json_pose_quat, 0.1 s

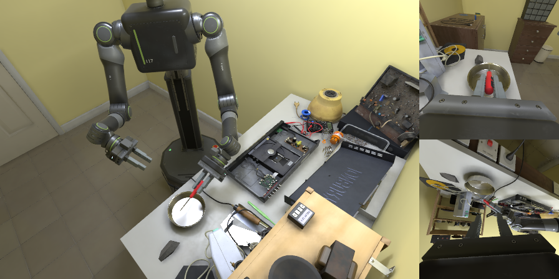R 598 -50 191, 34 79 -51, -94 27 -19, 35. L 668 143 107, 65 -65 -40, -71 -71 0, 16. Camera 1127 253 846, -70 -6 -72, 0 100 -9
{"right": {"position": [0.598, -0.050, 0.191], "rotation": [0.441, -0.559, 0.665, 0.225], "gripper": 0.035}, "left": {"position": [0.668, 0.143, 0.107], "rotation": [0.211, 0.773, -0.318, 0.507], "gripper": 0.016}}

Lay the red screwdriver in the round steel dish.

{"right": {"position": [0.598, -0.051, 0.191]}, "left": {"position": [0.673, 0.137, 0.084], "gripper": 0.000}}
